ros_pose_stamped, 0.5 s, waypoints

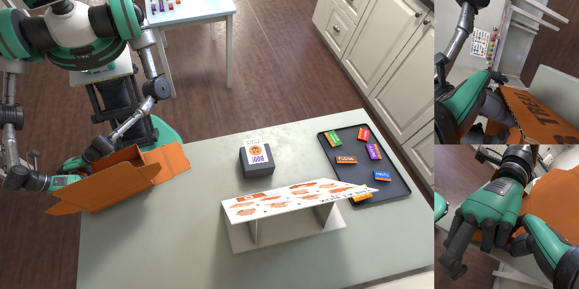R 560 -123 53, 4 3 -100, 7 100 3, 20, tips 8 37 124, 23 72 125, 6 72 124, -11 44 56, -22 42 51. L 506 -154 45, 44 -39 -81, 40 89 -22, 93, tips 17 13 122, 24 -95 126, 6 -95 125, -10 -41 63, -21 -39 57. Base. Camera 1029 304 927, -50 11 -86, 28 96 -4
right_pose: {position: {x: 0.5595, y: -0.1234, z: 0.0527}, orientation: {x: 0.035, y: 0.999, z: 0.016, w: 0.021}}
right_gripper: {position: 0.0199}
right_thumb: {thumb_x: 0.0082, thumb_y: 0.0371, thumb_z: 0.1239}
right_index: {index_x: 0.0230, index_y: 0.0717, index_z: 0.1246}
right_middle: {middle_x: 0.0059, middle_y: 0.0721, middle_z: 0.1237}
right_ring: {ring_x: -0.0108, ring_y: 0.0436, ring_z: 0.0559}
right_little: {little_x: -0.0217, little_y: 0.0421, little_z: 0.0508}
left_pose: {position: {x: 0.5058, y: -0.1537, z: 0.0445}, orientation: {x: 0.167, y: 0.936, z: -0.164, w: 0.262}}
left_gripper: {position: 0.0935}
left_thumb: {thumb_x: 0.0166, thumb_y: 0.0134, thumb_z: 0.1223}
left_index: {index_x: 0.0237, index_y: -0.0953, index_z: 0.1261}
left_middle: {middle_x: 0.0062, middle_y: -0.0948, middle_z: 0.1253}
left_ring: {ring_x: -0.0097, ring_y: -0.0405, ring_z: 0.0627}
left_little: {little_x: -0.0211, little_y: -0.0394, little_z: 0.0567}
base: {forward: 0.0000, left: 0.0000, turn_left: 0.000}

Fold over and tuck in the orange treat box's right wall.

right_pose: {position: {x: 0.5558, y: -0.1186, z: 0.0287}, orientation: {x: 0.034, y: 0.999, z: -0.011, w: 0.016}}
right_gripper: {position: 0.0136}
right_thumb: {thumb_x: 0.0155, thumb_y: 0.0476, thumb_z: 0.1212}
right_index: {index_x: 0.0229, index_y: 0.0764, index_z: 0.1252}
right_middle: {middle_x: 0.0059, middle_y: 0.0763, middle_z: 0.1240}
right_ring: {ring_x: -0.0108, ring_y: 0.0433, ring_z: 0.0556}
right_little: {little_x: -0.0217, little_y: 0.0411, little_z: 0.0506}
left_pose: {position: {x: 0.5067, y: -0.1571, z: 0.0396}, orientation: {x: 0.171, y: 0.934, z: -0.177, w: 0.257}}
left_gripper: {position: 0.0787}
left_thumb: {thumb_x: 0.0139, thumb_y: -0.0066, thumb_z: 0.1255}
left_index: {index_x: 0.0237, index_y: -0.0977, index_z: 0.1253}
left_middle: {middle_x: 0.0062, middle_y: -0.0974, middle_z: 0.1253}
left_ring: {ring_x: -0.0097, ring_y: -0.0406, ring_z: 0.0668}
left_little: {little_x: -0.0215, little_y: -0.0393, little_z: 0.0600}
base: {forward: 0.0001, left: 0.0000, turn_left: 0.000}
